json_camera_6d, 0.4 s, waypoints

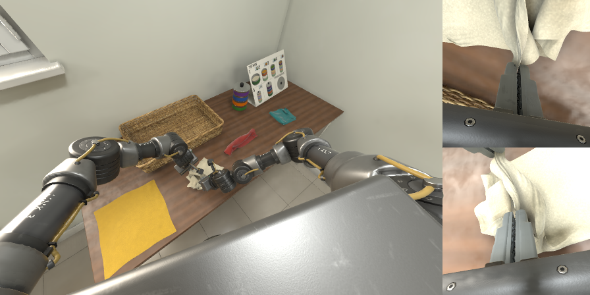R -93 165 789, -52 15 84, 72 -44 53, 2. L -173 113 830, -5 36 93, -71 65 -29, 2. Base. Camera 786, 0 -59 -81
{"right": {"position": [-0.093, 0.165, 0.789], "rotation": [-0.451, -0.884, -0.123, 0.724, -0.443, 0.528], "gripper": 0.002}, "left": {"position": [-0.173, 0.113, 0.830], "rotation": [0.706, 0.673, -0.221, -0.706, 0.647, -0.289], "gripper": 0.002}, "base": [0.000, 0.000, 0.000]}

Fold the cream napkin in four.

{"right": {"position": [-0.067, 0.150, 0.808], "rotation": [-0.399, -0.911, -0.103, 0.707, -0.377, 0.599], "gripper": 0.003}, "left": {"position": [-0.148, 0.097, 0.848], "rotation": [0.712, 0.669, -0.216, -0.702, 0.665, -0.254], "gripper": 0.003}, "base": [0.000, 0.000, 0.000]}
